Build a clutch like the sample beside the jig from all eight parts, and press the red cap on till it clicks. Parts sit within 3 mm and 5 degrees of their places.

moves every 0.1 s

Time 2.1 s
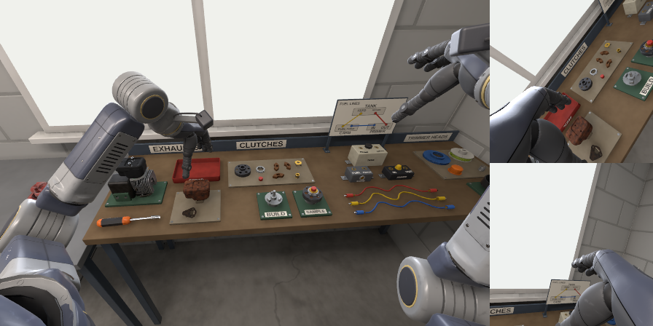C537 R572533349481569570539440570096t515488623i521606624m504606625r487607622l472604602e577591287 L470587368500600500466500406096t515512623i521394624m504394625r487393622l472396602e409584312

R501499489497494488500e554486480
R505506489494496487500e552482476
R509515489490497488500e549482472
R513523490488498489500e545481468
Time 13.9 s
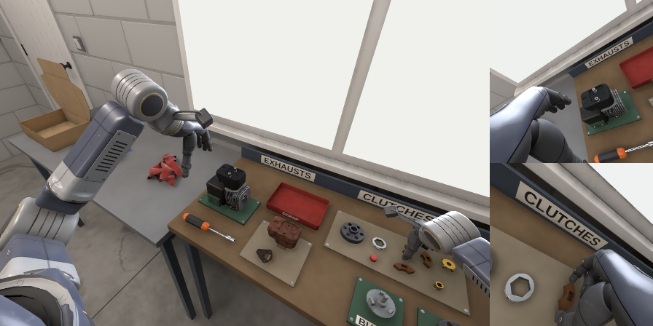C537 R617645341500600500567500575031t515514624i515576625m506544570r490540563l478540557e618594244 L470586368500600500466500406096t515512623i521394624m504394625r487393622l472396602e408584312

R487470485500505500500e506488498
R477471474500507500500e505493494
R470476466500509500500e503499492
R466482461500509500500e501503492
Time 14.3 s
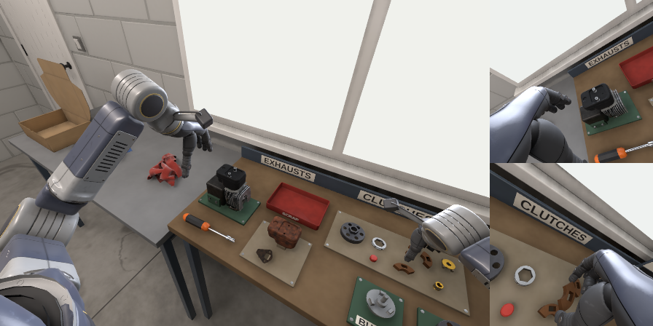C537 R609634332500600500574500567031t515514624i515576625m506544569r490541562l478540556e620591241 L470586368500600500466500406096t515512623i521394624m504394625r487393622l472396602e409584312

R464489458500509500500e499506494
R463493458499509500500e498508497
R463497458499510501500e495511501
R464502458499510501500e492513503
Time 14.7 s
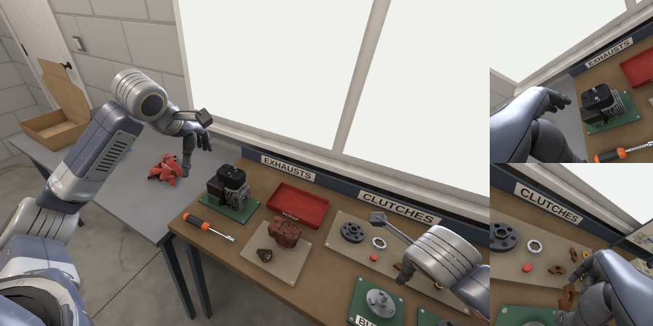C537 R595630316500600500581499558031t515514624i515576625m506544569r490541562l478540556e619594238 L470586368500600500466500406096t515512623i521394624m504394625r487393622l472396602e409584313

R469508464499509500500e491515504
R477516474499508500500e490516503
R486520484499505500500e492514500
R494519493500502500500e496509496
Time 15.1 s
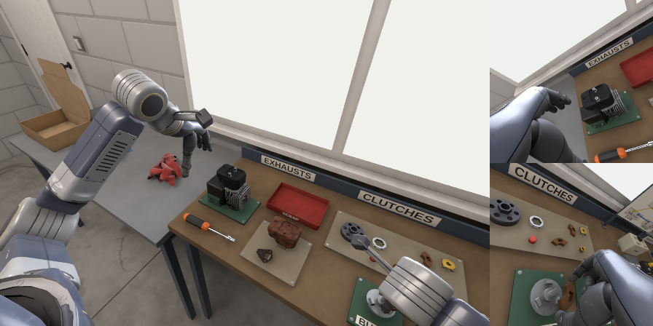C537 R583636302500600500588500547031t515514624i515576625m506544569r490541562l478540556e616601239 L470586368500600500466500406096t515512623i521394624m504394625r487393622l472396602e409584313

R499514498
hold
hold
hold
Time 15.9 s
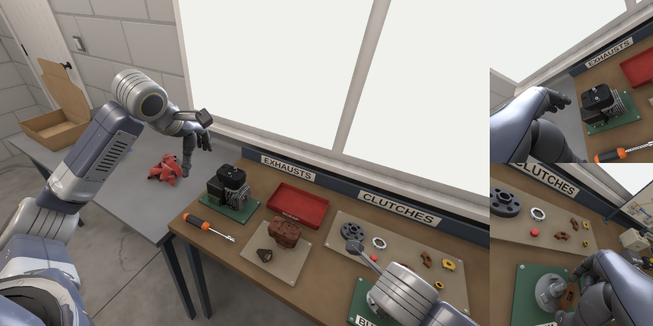C537 R583641302501600498589500545031t515514624i515576625m506544569r490541562l478540556e615603239 L470586368500600500466500406096t515512623i521394624m504394625r487393622l472396602e409584313

R500506499
R500507499t501504500r500500499
R500505499
hold
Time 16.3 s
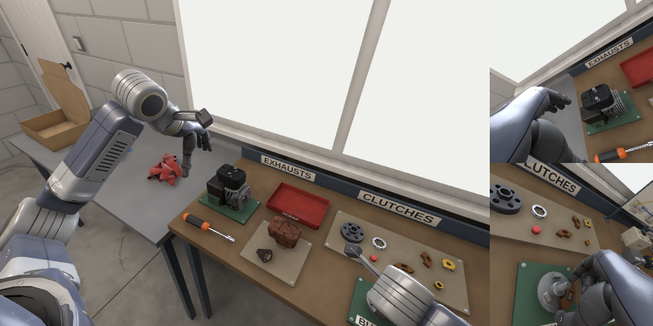C537 R583643302501600498589500545031t515515624i515576625m506544569r490541561l478540556e614603238 L470586368500600500466500406096t515512623i521394624m504394625r487393622l472396602e409584313

hold
Rt501503500i500497500
Rt500501500i500499500
Rt500499500i500501500
Rt500498500i500502500
Rt500496500i500503500
Rt500495500i500504500
Ri500506500m500500502r500500502l500500502
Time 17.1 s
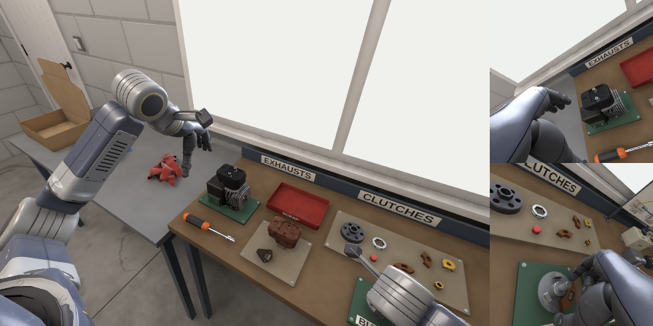C537 R583643302501600498589500545036t515511624i515580625m506544569r490541561l478540556e614603238 L470586368500600500466500406096t515512623i521394624m504394625r487393622l472396602e409584313

Rt500498500m500500503r500499503
Rm500500504
Rr500500502l500500502
R500498499r500500502
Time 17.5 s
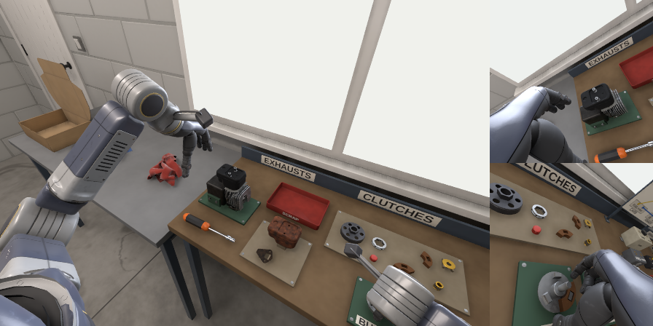C537 R583643302501600498589500545040t515509624i515584625m506544573r490540565l478539558e614603238 L470586368500600500466500406096t515512623i521394624m504394625r487393622l472396602e409584313

R500492499m500500501l501500501
R500484499500501500500l501500501
R502477501500504500500e501492513
R507474506500509500500e506479521
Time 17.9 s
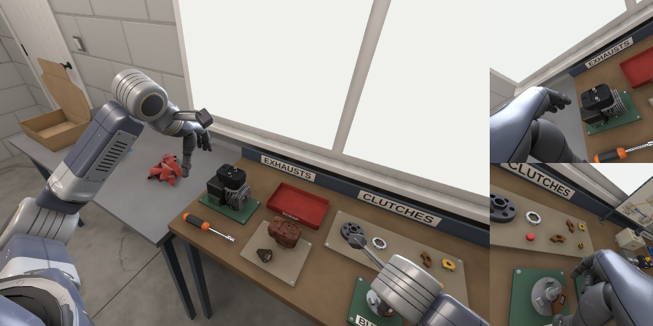C537 R583637303501600498591500542040t515509624i515584625m506544574r490540566l479539559e615602241 L470586368500600500466500406096t515512623i521394624m504394625r487393622l472396602e409584313

R517481516500518500500e509466529
R527489527500526500500e506462532
R532495532501529500500e501464531
R533500533501528500500e498465529
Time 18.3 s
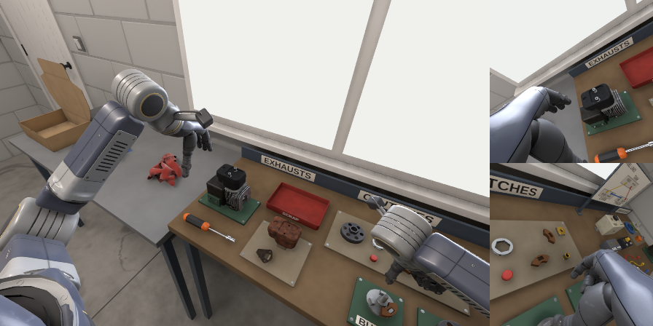C537 R595632315500600498600500503040t515509624i515584625m506544574r490540566l479539559e617587253 L470586368500600500466500406096t515512623i521394624m504394625r487393622l472396602e409584313

R533506531501526500500e494469528
R530510529501525500500e490475527
R524514523501522499500e486489525
R518516516502518499500
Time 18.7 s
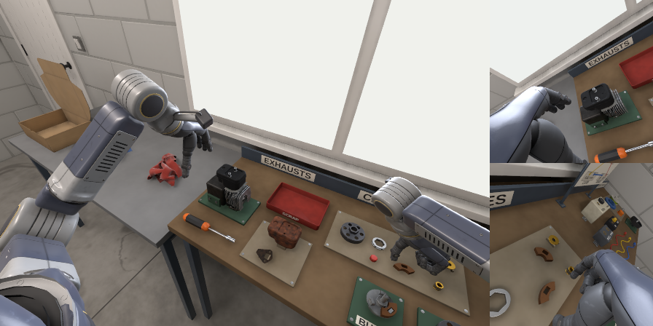C537 R607637327500600499595499468040t515509624i515584625m506544574r490540566l479539559e613576265 L470586368500600500466500406096t515512623i521394624m504394625r487393622l472396602e409584312

R510516508501512500500
R504513502501506500500
R501507499
R500502498500501500500
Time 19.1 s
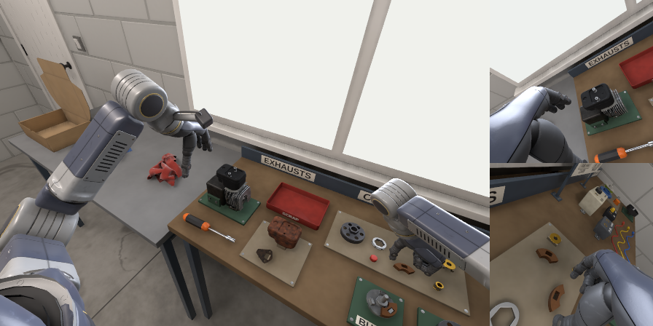C537 R609642329500600500592500460040t515509624i515584625m506544574r490540566l479539559e610580267 L470586368500600500466500406096t515512623i521394624m504394625r487393622l472396602e409584312

hold
hold
R501505500
R501511501501499499500
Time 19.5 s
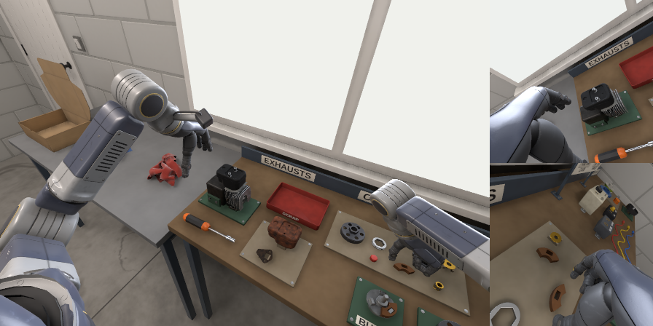C537 R609643329500600500591500460040t515509624i515584625m506544574r490540566l479539559e610580268 L470586368500600500466500406096t515512623i521394624m504394625r487393622l472396602e409584312

R501514500
R500513499
R500510499
R500507499
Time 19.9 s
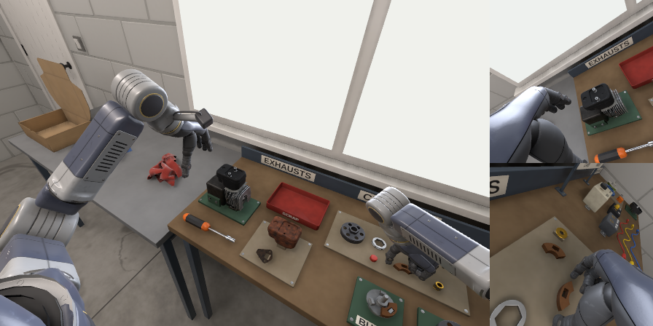C537 R609649329501600500592499460040t515509624i515584625m506544574r490540566l479539559e609583268 L470586368500600500466500406096t515512623i521394624m504394625r487393622l472396602e409584312

hold
hold
hold
Rt500505500i500495500
hold
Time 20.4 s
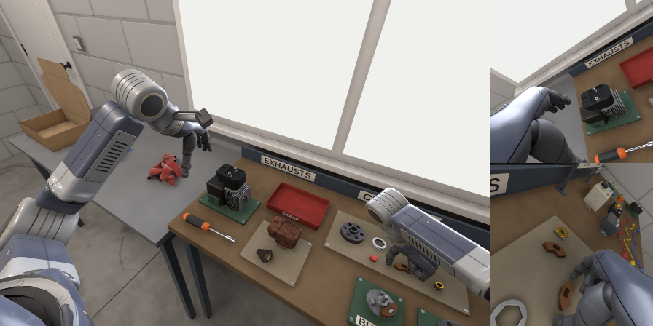C537 R609649329501600500592499460037t515511624i515582625m506544574r490540566l479539559e609584268 L470586368500600500466500406096t515512623i521394624m504394625r487393622l472396602e409584312

Ri500495500
Rt500504500i500495500
Ri500495500
Rt500503500i500495500
Rt500501500i500498500
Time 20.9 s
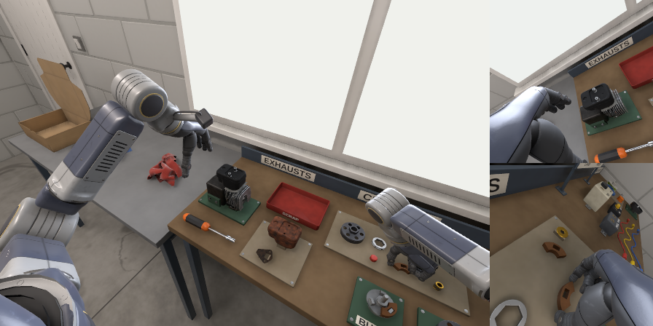C537 R609649329501600500592499460031t515514624i515577626m506544574r490540566l479539559e609584268 L470586368500600500466500406096t515512623i521394624m504394625r487393622l472396602e409584312

Rt500503500i500497500m500500498r500500498l500500498
R500496498t500505499i500496499m500500497r500500497
R500491498m500500497l500500497e501492503
R499482498500495500500m500500497r500501498
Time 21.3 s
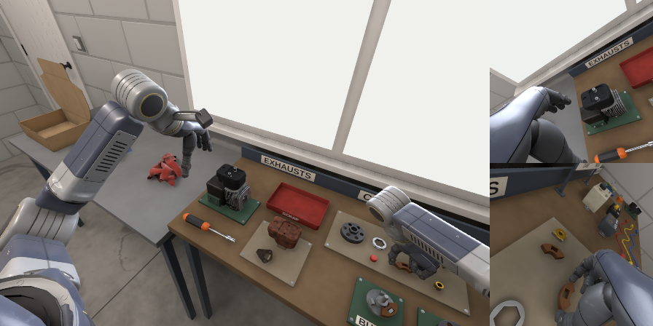C537 R609647329501600500592499460030t515515624i515577625m506544572r490540563l479539557e609582268 L470586368500600500466500406096t515512623i521394624m504394625r487393622l472396602e409584312

R496474496500485500500
R490471492500476501500
R484474488500470501500
R480480485500467500500e518483477
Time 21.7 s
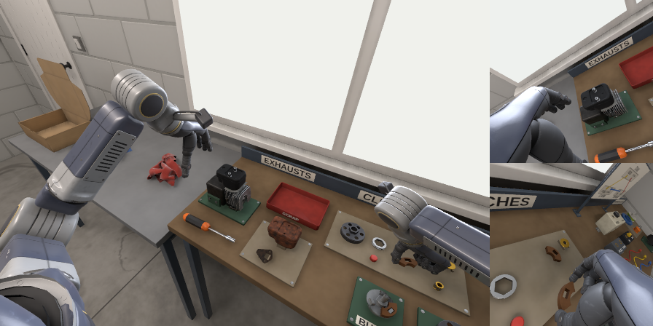C537 R604635326500600500600500498030t515515624i515577625m506544570r490541562l479539556e616576261 L470586368500600500466500406096t515512623i521394624m504394625r487393622l472396602e409584312

R478485483500465500500e516482477
R476489483500465500500e515486475
R475491483500465500500e513491474
R475493482500466500500e512491473
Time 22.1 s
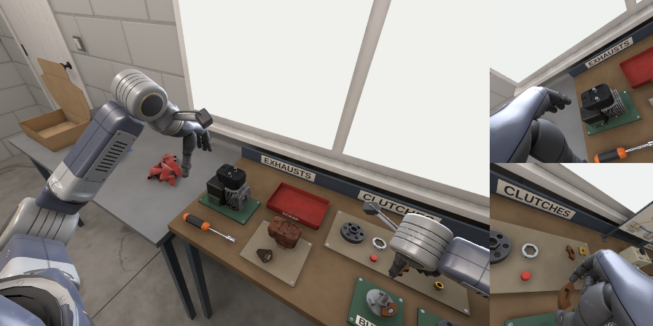C537 R593631318500600500587499550030t515515624i515577625m506544570r490541562l479539556e623570250 L470586368500600500466500406096t515512623i521394624m504394625r487393622l472396602e409584312

R476496482500466500500e511491472
R476498482500465501500e509489471
R476499482500465501500
R477501483500466500500
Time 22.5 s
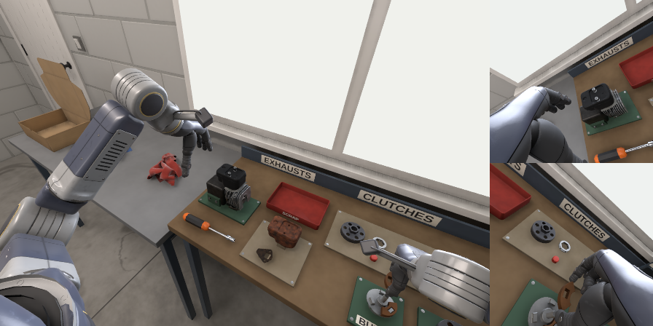C537 R583630311500600500549500587030t515515624i515577625m506544570r490541562l479539556e627565237 L470586368500600500466500406096t515512623i521394624m504394625r487393622l472396602e409583313

R479503485500466500500e505490473
R483508488500468500500e503490478
R489514491500474501500
R494518495500482501500
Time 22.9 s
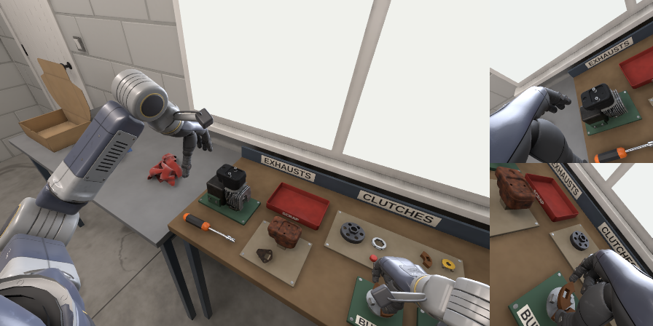C537 R576635307500600500508500600030t515515624i515577625m506544570r490541562l479539556e629562227 L470586368500600500466500406096t515512623i521394624m504394625r487393622l472396602e409584313

R498518498
R500513499
R500505499500500500500
hold
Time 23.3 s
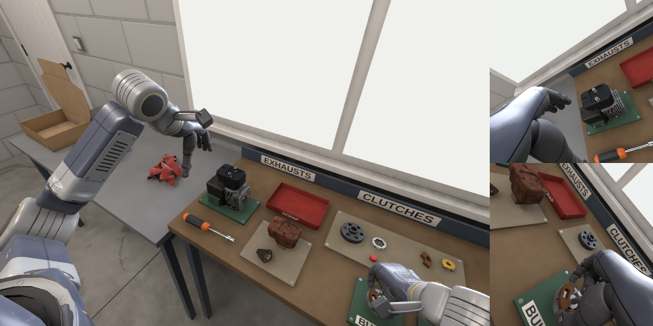C537 R576639306500600500504500600030t515515624i515577625m506544570r490541562l479539556e628566226 L470586368500600500466500406096t515512623i521394624m504394625r487393622l472396602e409584313

hold
R500500499501500501500
R500502500502499502500
R501503500
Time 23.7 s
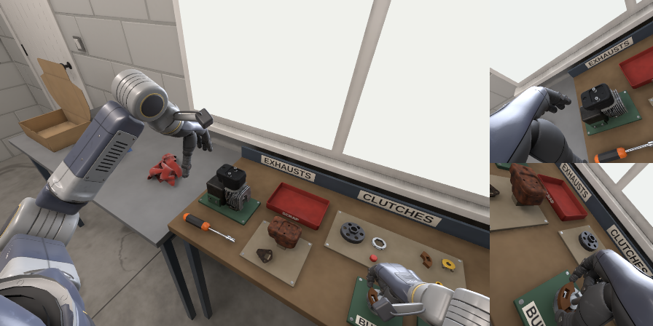C537 R576640307498600502503498600030t515515624i515577625m506544570r490541562l479539556e629566224 L470586368500600500466500406096t515512623i521394624m504394625r487393622l472396602e409584313

R501504499
R500506499
R499507499
R499505499
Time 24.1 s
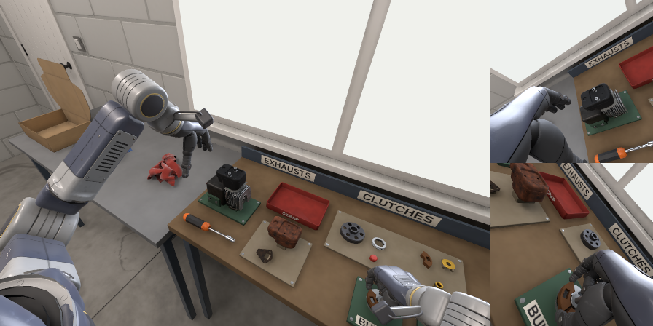C537 R576643307498600502503498600030t515515624i515577625m506544570r490541562l479539556e628569224 L470586368500600500466500406096t515512623i521394624m504394625r487393622l472396602e409584313

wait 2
Rt499503500r500500499
Rt500501500i500499500r500500499
Rt500499500i500501500r500500501
Rt500498500i500502500r500500501
Rt500497500i500503500
Rt500495500i500504500
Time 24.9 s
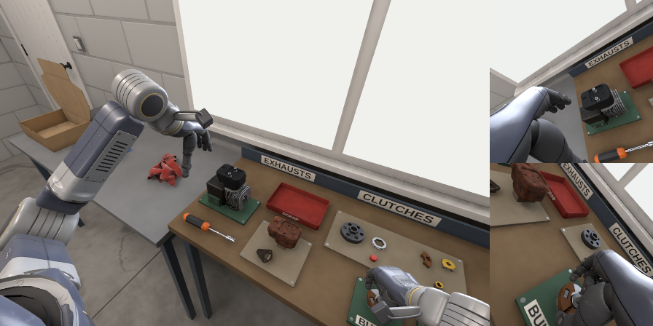C537 R576643307498600502503498600034t515512624i515579625m506544570r491541563l479539556e628569224 L470586368500600500466500406096t515512623i521394624m504394625r487393622l472396602e409584313

Rt500496500i500505500m500500502r500500501l500500502
Rm500500503r500500502
Rm500500504
Ri500501500r499500502l500500502
